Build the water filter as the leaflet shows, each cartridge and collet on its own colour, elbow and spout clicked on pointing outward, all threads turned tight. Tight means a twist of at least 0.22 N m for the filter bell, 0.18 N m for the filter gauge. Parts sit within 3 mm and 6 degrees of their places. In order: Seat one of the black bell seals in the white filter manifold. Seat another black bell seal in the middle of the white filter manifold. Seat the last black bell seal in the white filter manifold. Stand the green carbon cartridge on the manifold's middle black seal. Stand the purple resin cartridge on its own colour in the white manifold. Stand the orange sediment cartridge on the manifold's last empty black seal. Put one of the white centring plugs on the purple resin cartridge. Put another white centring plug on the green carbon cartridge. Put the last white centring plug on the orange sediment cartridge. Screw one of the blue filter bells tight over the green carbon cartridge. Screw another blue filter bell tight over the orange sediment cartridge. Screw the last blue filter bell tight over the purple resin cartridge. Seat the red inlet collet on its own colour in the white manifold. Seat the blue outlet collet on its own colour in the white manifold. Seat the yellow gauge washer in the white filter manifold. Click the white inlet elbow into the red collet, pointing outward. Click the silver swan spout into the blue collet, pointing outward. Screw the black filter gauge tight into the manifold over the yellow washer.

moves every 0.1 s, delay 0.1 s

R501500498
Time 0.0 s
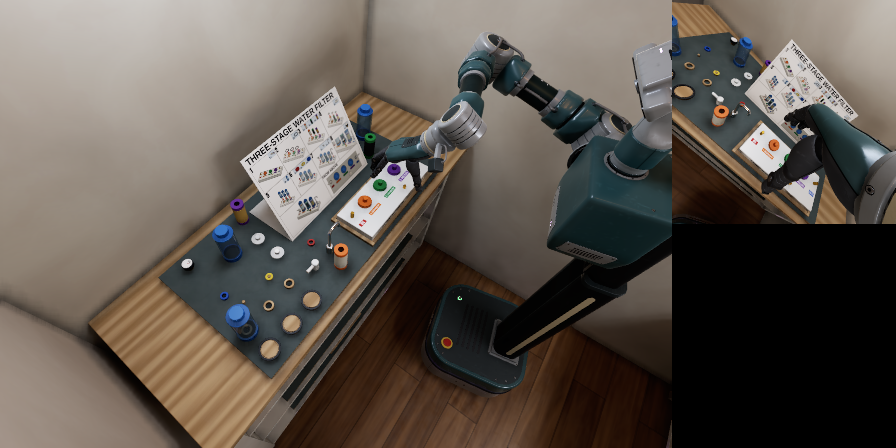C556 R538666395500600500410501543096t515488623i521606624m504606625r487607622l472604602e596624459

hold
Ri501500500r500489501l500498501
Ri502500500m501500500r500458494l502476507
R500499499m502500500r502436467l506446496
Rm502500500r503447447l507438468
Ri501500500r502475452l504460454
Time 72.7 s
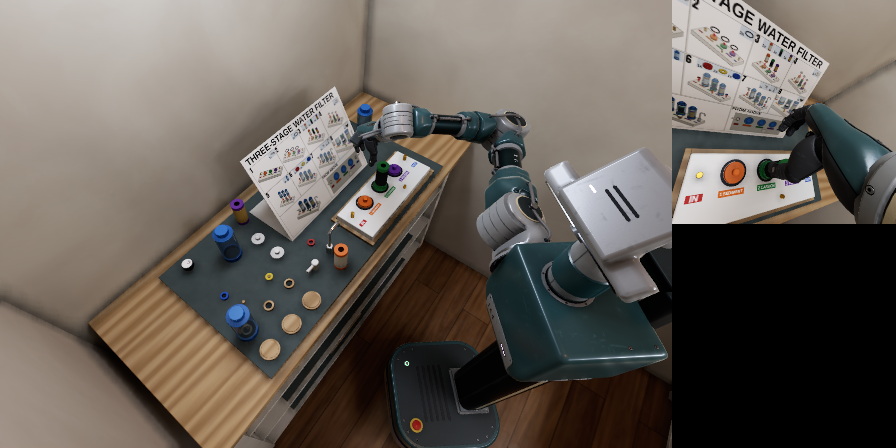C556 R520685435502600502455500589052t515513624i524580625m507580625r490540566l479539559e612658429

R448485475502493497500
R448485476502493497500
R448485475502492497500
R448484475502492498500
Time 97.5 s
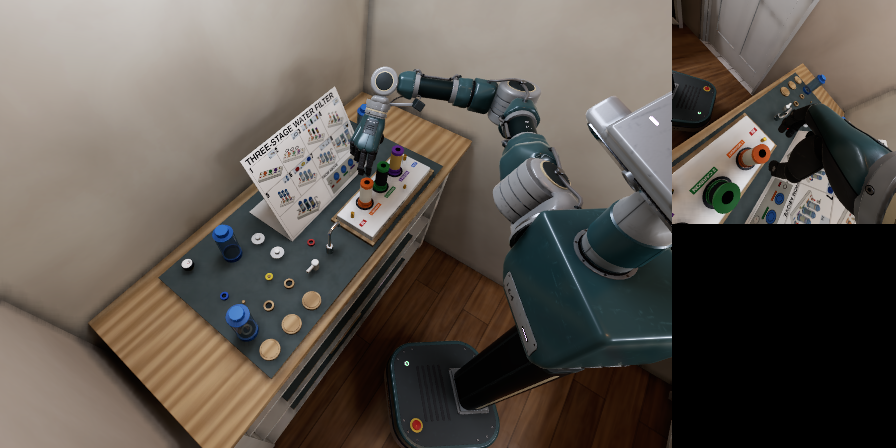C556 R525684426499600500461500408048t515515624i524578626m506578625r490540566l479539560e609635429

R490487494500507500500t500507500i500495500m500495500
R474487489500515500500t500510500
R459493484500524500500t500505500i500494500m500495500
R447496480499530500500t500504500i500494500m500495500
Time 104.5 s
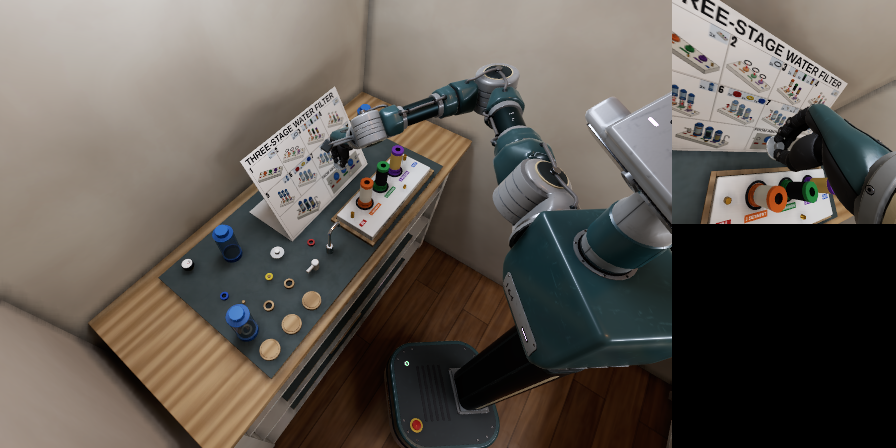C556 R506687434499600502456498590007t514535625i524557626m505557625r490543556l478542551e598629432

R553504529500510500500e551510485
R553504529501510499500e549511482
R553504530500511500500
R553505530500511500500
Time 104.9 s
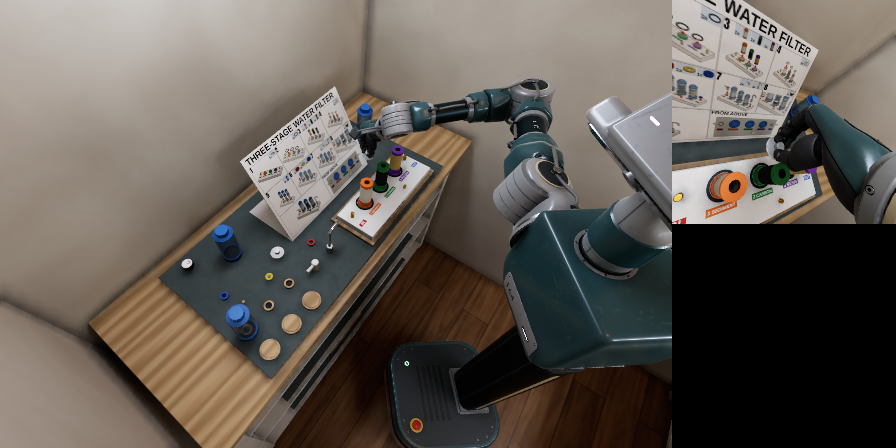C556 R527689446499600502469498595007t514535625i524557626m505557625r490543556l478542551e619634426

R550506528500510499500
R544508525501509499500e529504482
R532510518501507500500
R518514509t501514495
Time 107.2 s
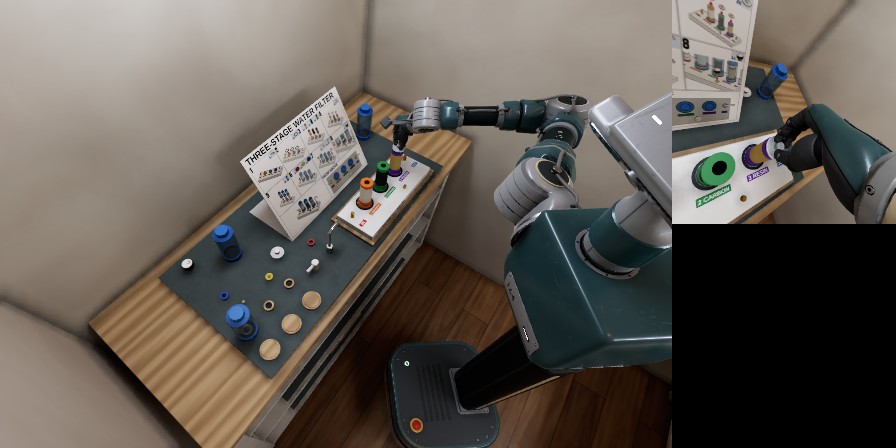C556 R552696461500600502485497599007t514535625i524556626m505557625r490543556l478542551e637637417

R500505500
hold
hold
hold
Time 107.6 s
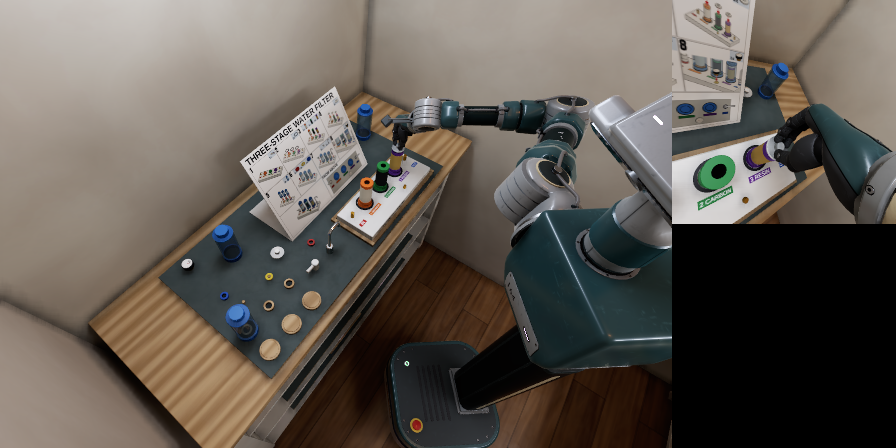C556 R551697461498600501486499599007t513535625i524556626m505557625r490543556l478542551e637637416

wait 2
R499506498
R500510497499500500500
R500512497
R500513497
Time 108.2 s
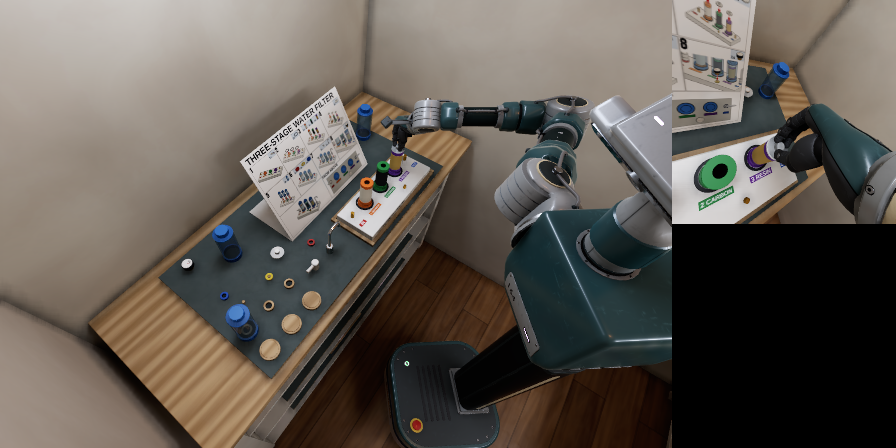C556 R551698461497600501486499599007t513534625i524556626m505556625r490543556l478542551e636638416

R500513497
R500511497498500499500t503516495i499493497
hold
hold
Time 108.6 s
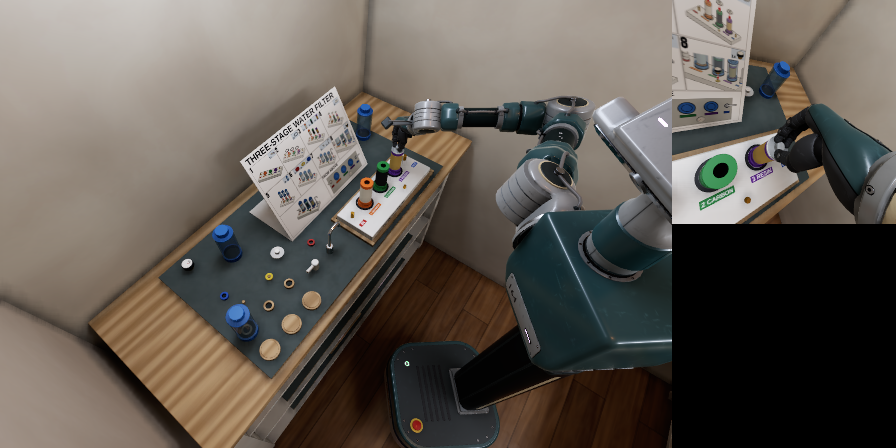C556 R551699461497600500486499599007t513535624i524556626m505557625r490543556l478542551e636638417

R501505497t502512497i499495498m500496498
R501499497499501499500t501504499i499498499m500498499e500503499
R500498498500502499500t500499500i499500500m500501500
Rt500498500i499501500m500501500
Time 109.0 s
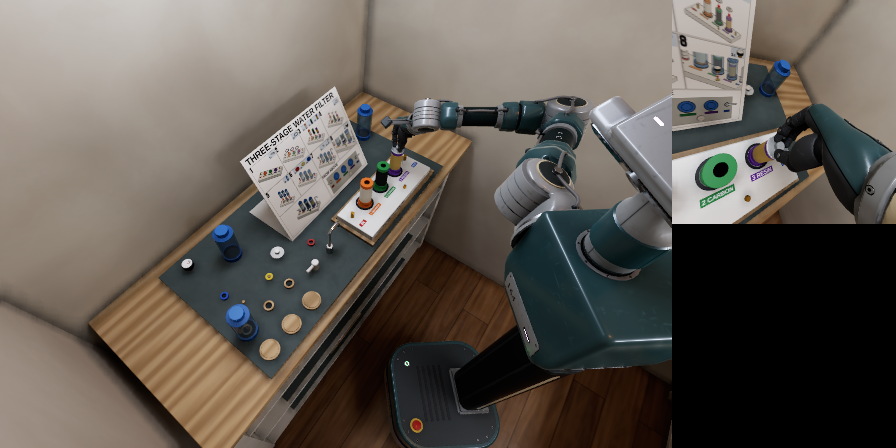C556 R551699461498600499488501599008t513534625i524557625m505557625r490543556l478542551e636638416

Rt500498500i500502500m500502500
Rt500498500i500502500m500502500
Rt500495500i500507500m500506500r500499501l500499501
Rt501493500i500510500m500510500r500499502l500500503
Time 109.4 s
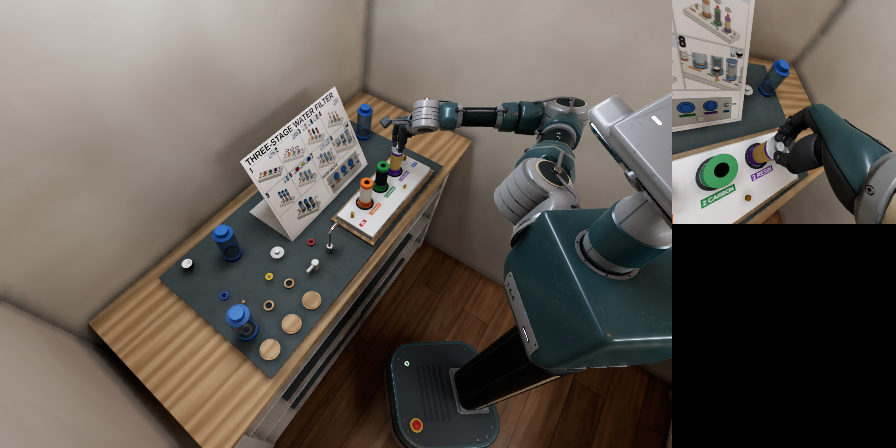C556 R551698461498600499488500599013t513532625i524559626m505560625r490543556l478542551e636638416

Rm501508500r500498506l501498505
Rr500499504l500499503
Rt501499500i500501500r500497504l501498505
R500498499r500498503
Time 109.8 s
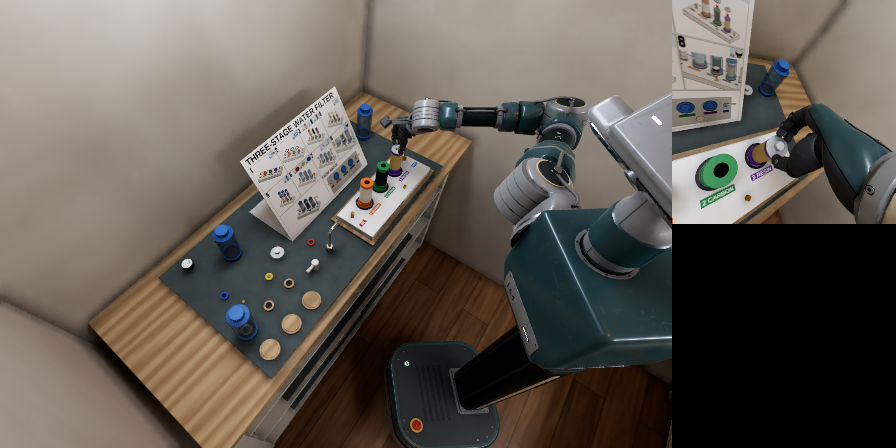C556 R551698461498600499488500599028t514525625i524569626m506568625r490541561l478540555e636638416

R500491498r500499503l501499503
R498481497r500500502l500500502
R492472492500499500500r500500502
R483469486500498500500r500500502
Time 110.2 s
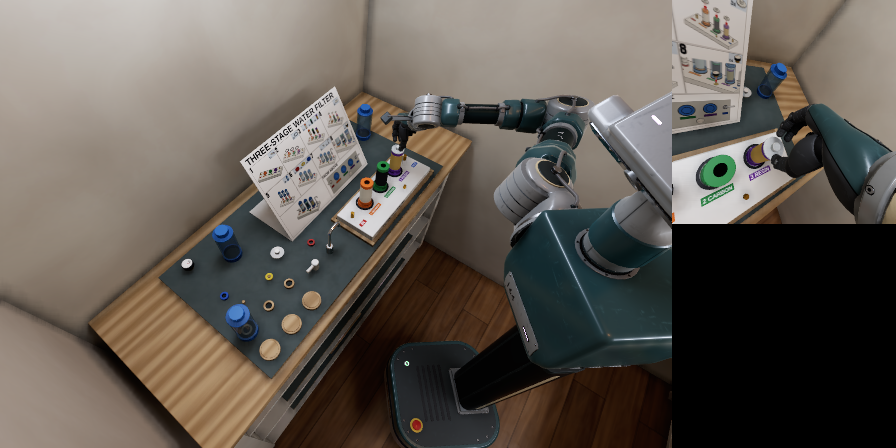C556 R551694460498600499488500599028t515525625i524568626m506568625r490539564l479539559e637637416

R470481476500497500500e479498514
R460498468500497499500r500501501e468499520
R455510464500496499500e460498522
R454513463501496499500e455495522
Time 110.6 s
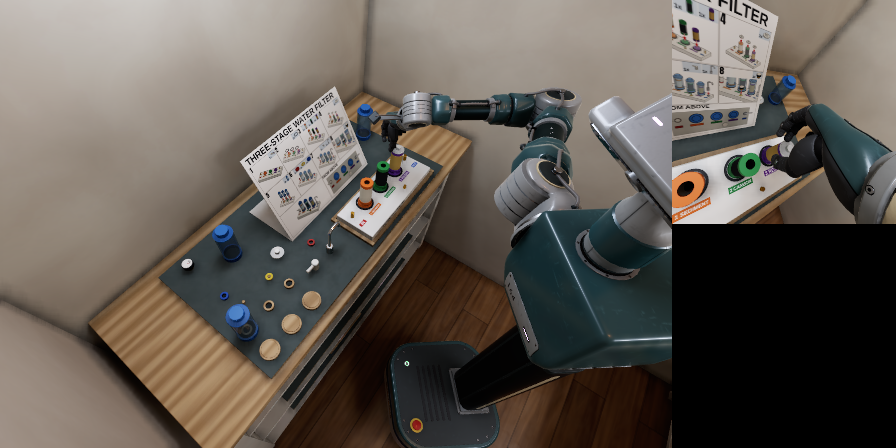C556 R539688450498600499484500599028t515525625i524568626m506568625r490540566l478539560e629636421

R455513463501496500500
R455513462500497500500
R455513463500497500500
R455513463500496500500
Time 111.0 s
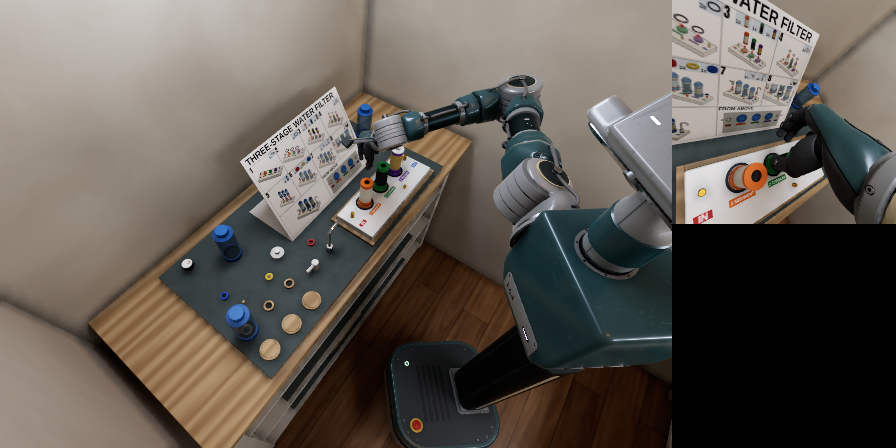C556 R521694436499600500480500598028t515525625i524568626m506568625r490540566l478539560e610633429

R455513463501496500500
R456513463500496500500
R456513462500496500500
R456513463500496500500
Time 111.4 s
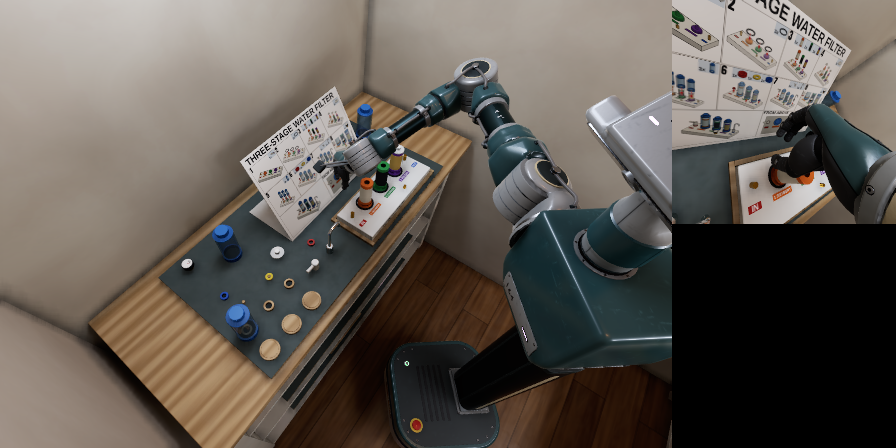C556 R503699422499600501474499597028t515525625i524568626m506568625r490540566l478539560e584625433

R456513462500496500500
R457513462500496500500
R457513463501496500500
R457512463501496500500
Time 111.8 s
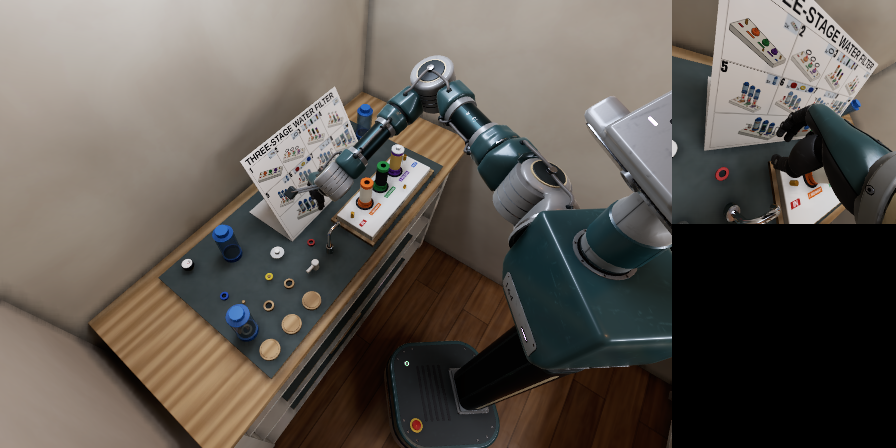C556 R483706405500600502468498595028t515525625i524568626m506568625r490540566l478539560e551621424

R456512463500497500500
R457513463500497500500e452504467
R457514464500496500500e454506465
R459517465501496500500
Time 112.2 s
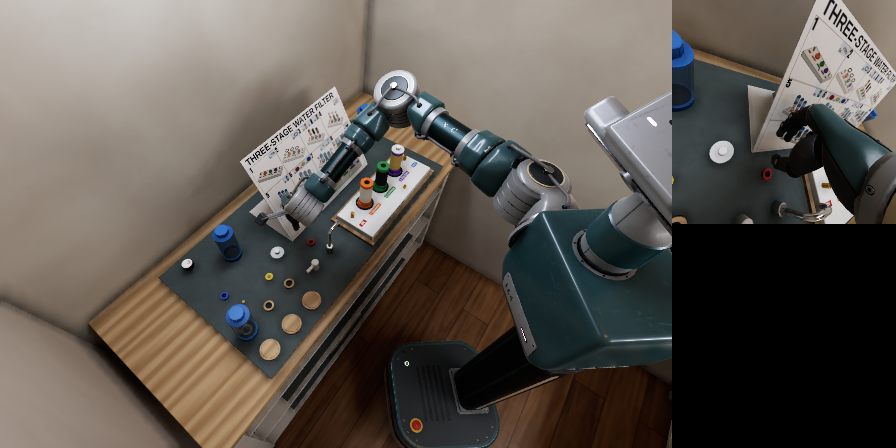C556 R468711393500600502465498594028t515525625i524568626m506568625r490540566l478539560e536622415

R467525472501497501500
R478532480500498501500
R490529491
R497520496
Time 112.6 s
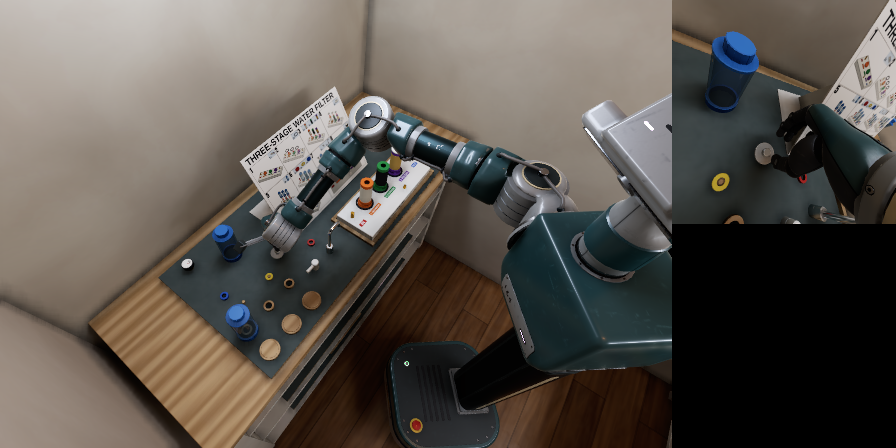C556 R455723382500600502461498592028t515525625i524568626m506568625r490540566l478539560e521630400

R501509499
R502503499
hold
hold
hold
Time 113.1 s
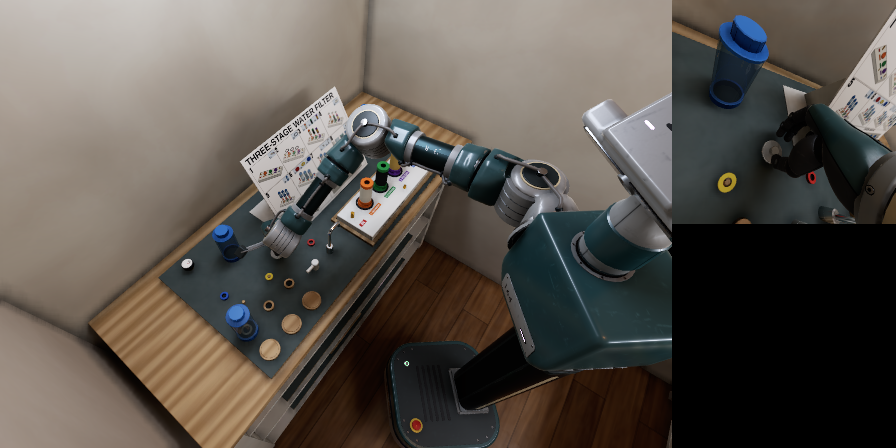C556 R455726382500600502461498592028t515525625i524568626m506568625r490540566l478539560e521632399

hold
hold
R502499500
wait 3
R503505498e497501496
R504511498t500504500i500497500m500497500
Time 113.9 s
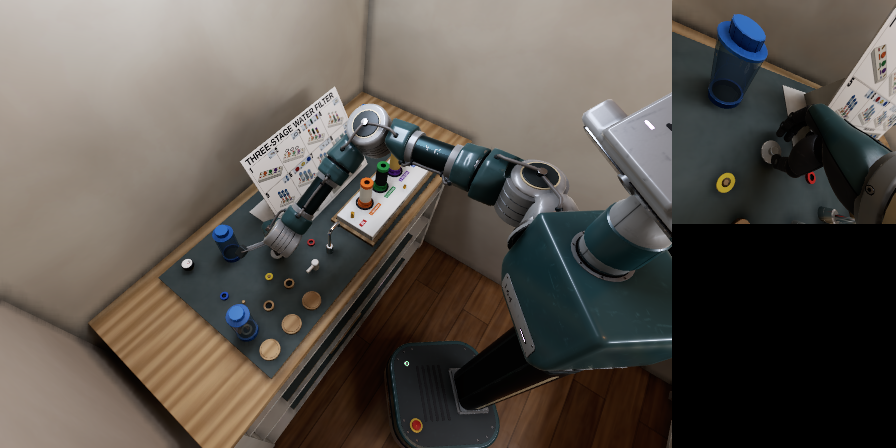C556 R455726383499600502461498592028t515525625i524568626m506568625r490540566l478539560e521632399

R503514498t500506500i500494500m500495500
R502512499t500506500
R501507499t500506500i499494500m500495500
Rt500505500i499494500m500495500
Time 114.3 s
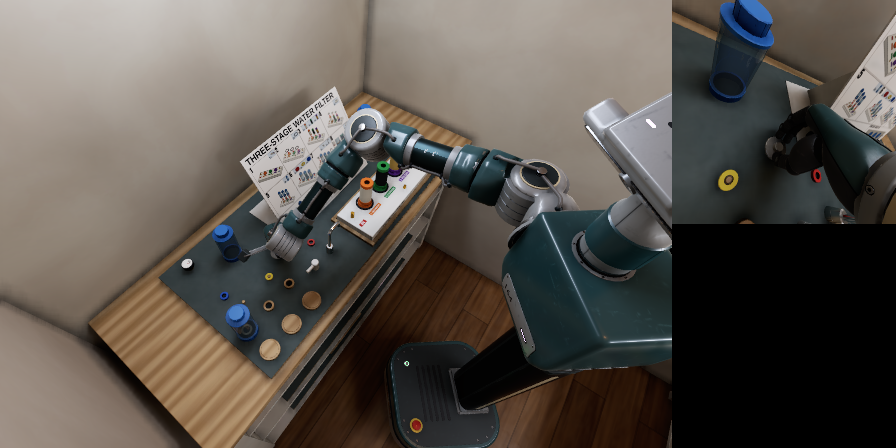C556 R456730382500600502461498592019t515530625i524564626m506564625r490540566l478539560e520634398

Rt500505500i500494500m500495500
Rt500500499i500494500m500495500
Ri500499499m500495500
Rm500495500
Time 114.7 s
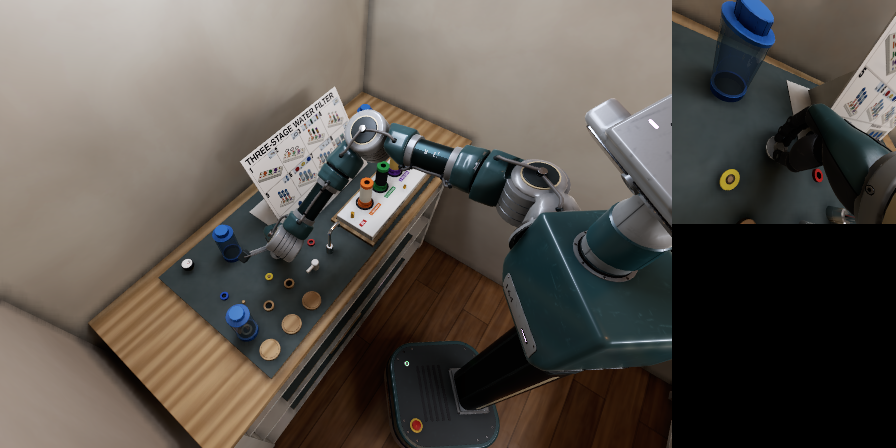C556 R456730382499600502461498592010t515533625i524558626m506559625r490540566l478539560e520634398

Rt500503499i500498499m500500499
Rt501509498i500495499m500500499r500500499l500500499
Rt501514497i499493499m500498498r500500497l501500497
R502497499t501515496i498492498m499495498
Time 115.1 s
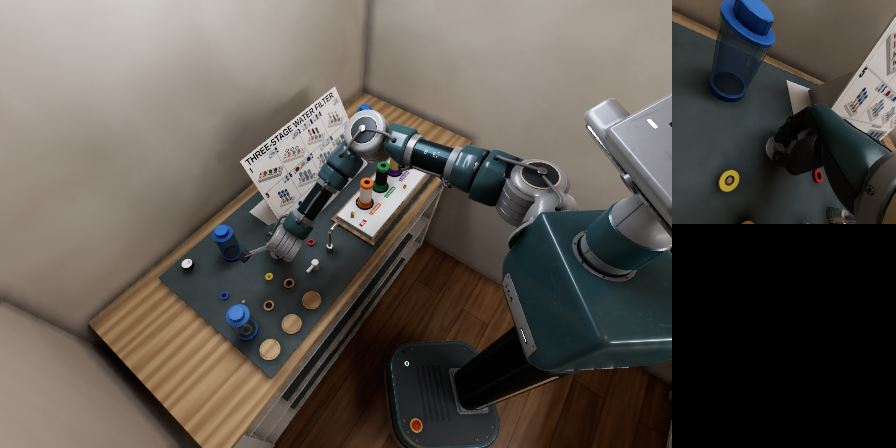C556 R456731382499600502461498592009t515532624i524557625m506557625r490540565l478539559e520634398

R502489500r500500497
R503474501i498491497m499494498r500500497l501500498
R507458503l500500498e509478515
R513450508t502512496r500500497l500500498e515472521
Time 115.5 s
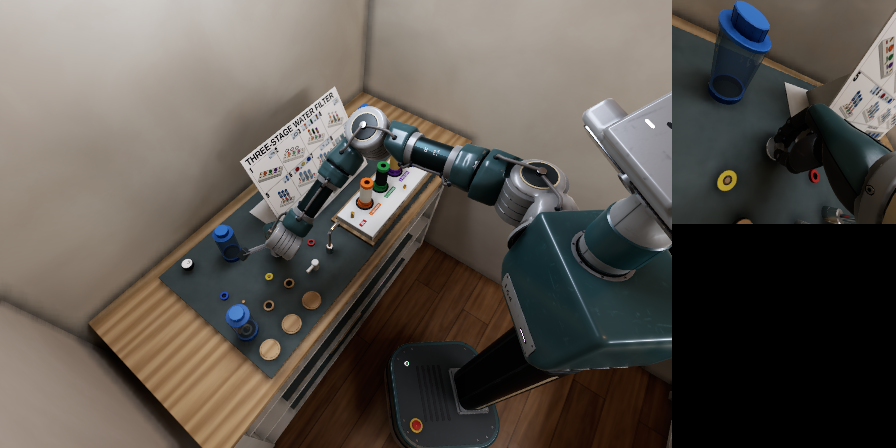C556 R456727382500600502461498592007t514534624i524557626m506557625r490540562l479539556e521632399

R522452515r500500497l500500498
R531461522
R539471528r500501498l500501498
R543479531e545491534
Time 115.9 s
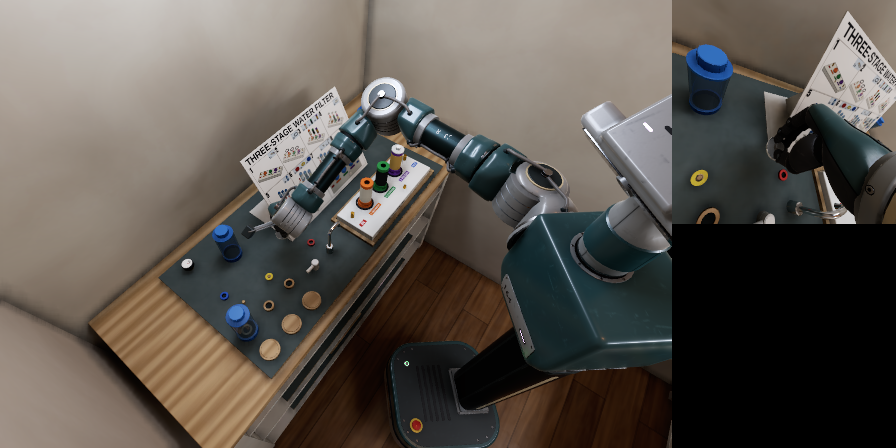C556 R463709388499600502461498592007t514534624i524556626m505556625r491540559l479539554e531622410

R545484532e549494532
R545486532m500496498r499501499l500501498
R545488532
R545487532
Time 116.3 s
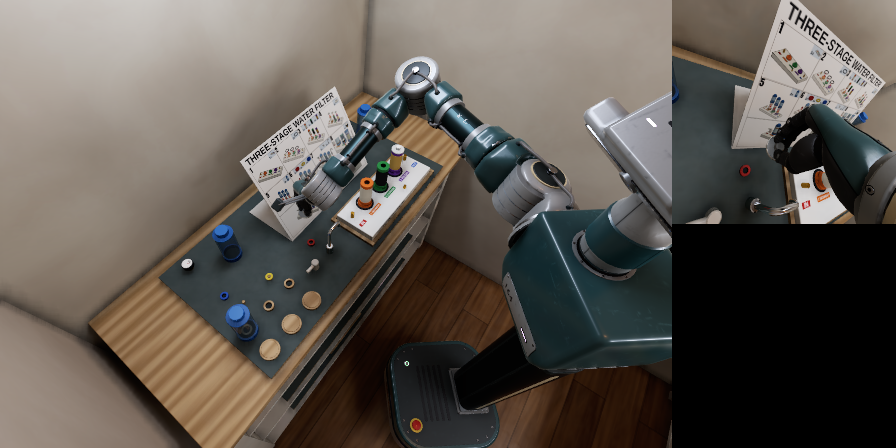C556 R481701401499600502461498592007t514534624i524556626m505556625r491541558l479541552e550619424

R545487533r500501499
R545487533
R545487532
R545487532
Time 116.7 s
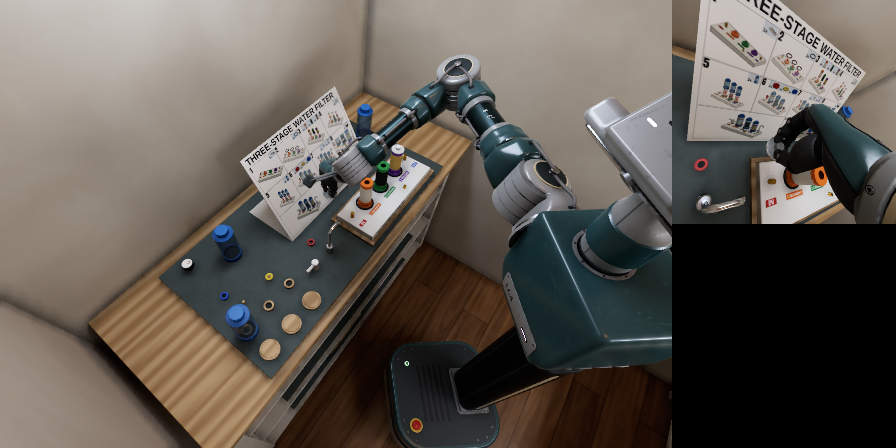C556 R500696416499600502461498592007t514534624i524556626m506556625r490542556l478541551e583626433

R545487532501500500500i498491496r500501499l500501500e568513496
R546487533e569509491
R546487532e564510485
R545488532
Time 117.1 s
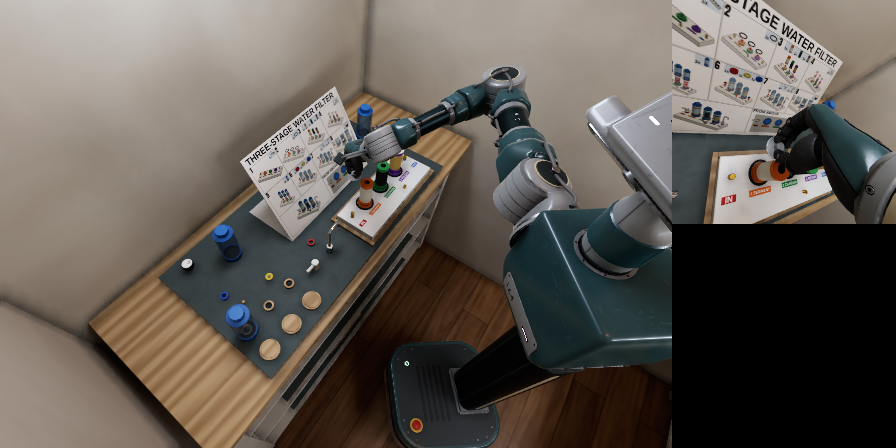C556 R516691428499600502461498592007t514534624i524555625m506556625r490543556l478542551e603629431

R544490532
R539500528
R529513521
R517522512e516503491
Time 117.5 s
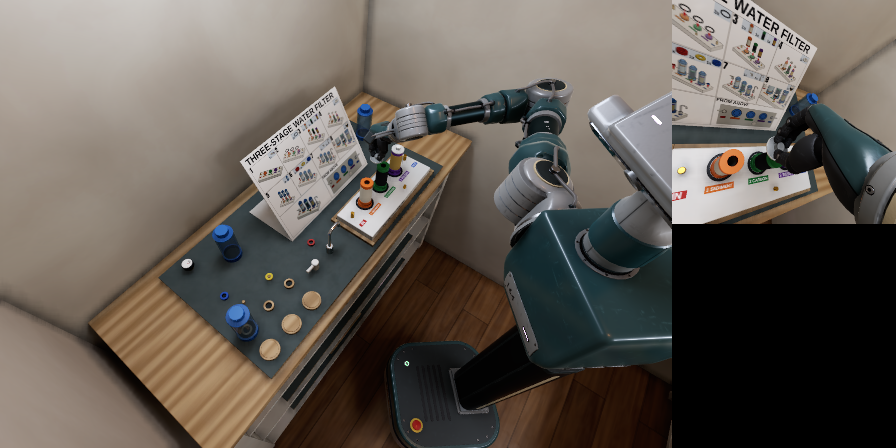C556 R535688442499600502461498592007t514534624i524555625m506556625r490543556l478542551e629632422

R507521505e507505496
R501514500
R499506498
hold
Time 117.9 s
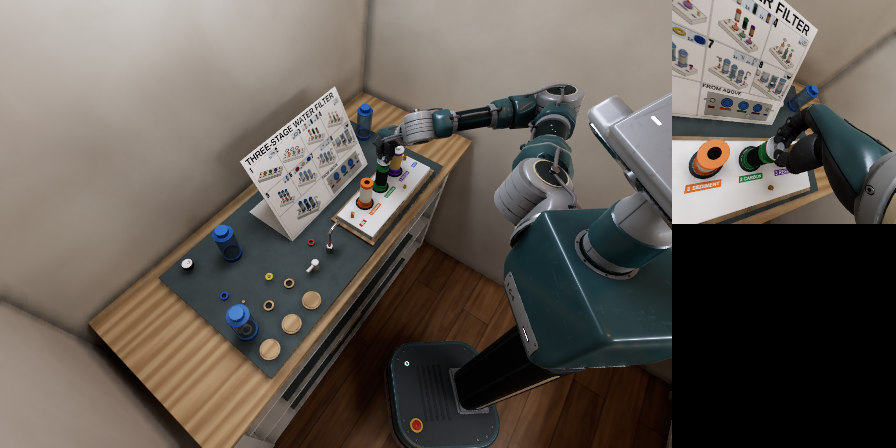C556 R538695444499600502461498592007t514534624i524555625m506556625r490543556l478542551e630633421

hold
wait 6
R498500499t503512497i497491497m501497499
hold
hold
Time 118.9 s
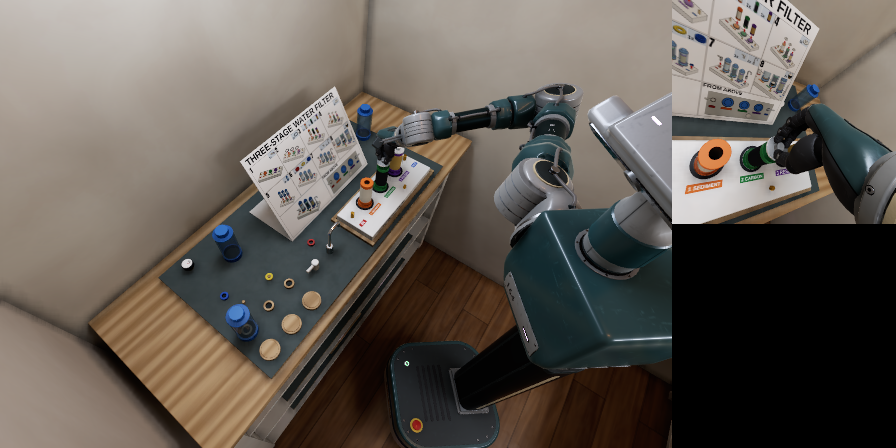C556 R538696444499600502461498592007t515533624i524556625m506556625r490543556l478542551e630633421

hold
R500502498498500501500
R501504497496500502500
R501505498
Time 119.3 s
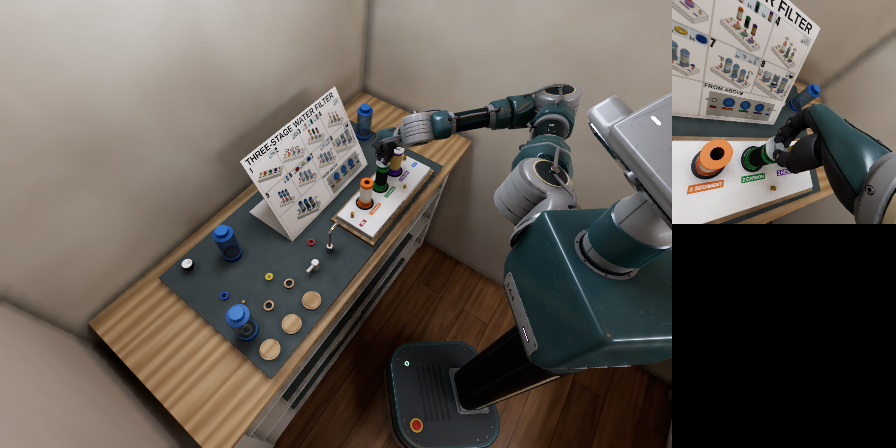C556 R537697444499600501461499592008t515533624i523556626m507557625r490543556l478542551e630633421

R500505498
R500505499
hold
hold
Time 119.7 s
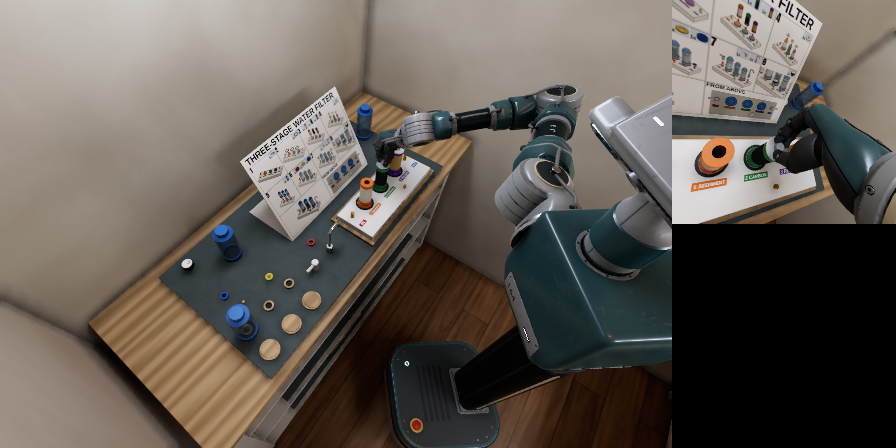C556 R538698443497600499461500592008t515533625i523556626m507556625r490543556l478542551e631633421

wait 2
R500506498
R500510498499500499500
R501514497
R501515497
Rt501514496i499493498m499495498
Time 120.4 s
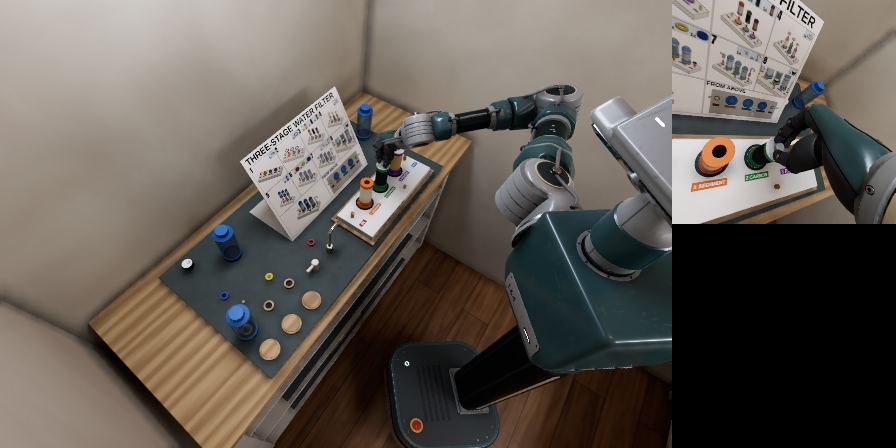C556 R538699443498600499461500592008t515533625i523556626m507556625r490543556l478542551e630633421

hold
hold
R501506498499501499500t501507498i499497499m500498499
R501500498499502499500t501500500i500501500m501500500
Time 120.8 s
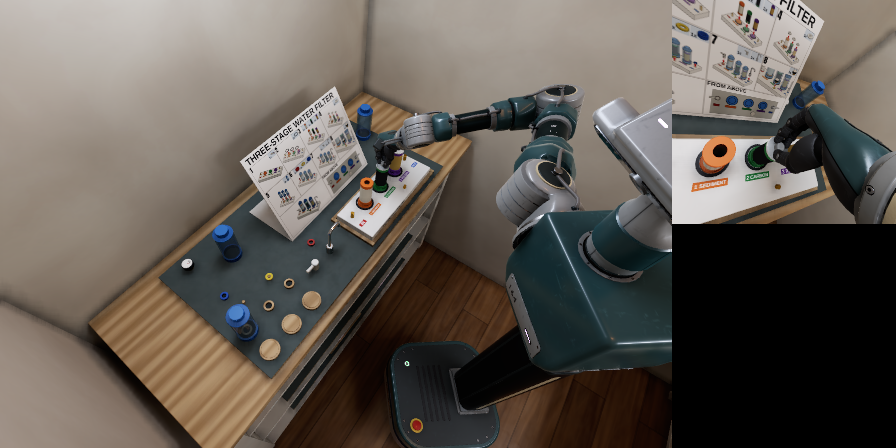C556 R538699443497600499461500592007t515533624i524556626m506556625r490543556l478542551e630633421

R501499497t500499500m501501500
R500499497t500498500i500502500m500502500
R500499497500500499500t500498500i499502500m500503500
Rt500497500i499503500m500503500
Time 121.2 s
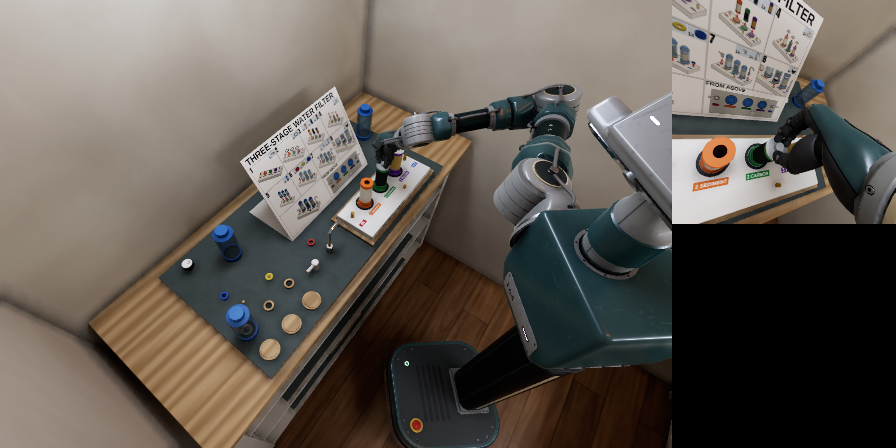C556 R538699443498600498462501593012t515531625i524558626m506559625r490543556l478542551e630633421

Rt500493500i500512500m500510500r500499504l500498503
Rt500494500i500513499m500510500l500499503
Rt500497500i501508499m500507500r500498507l501498506
Rl500499504
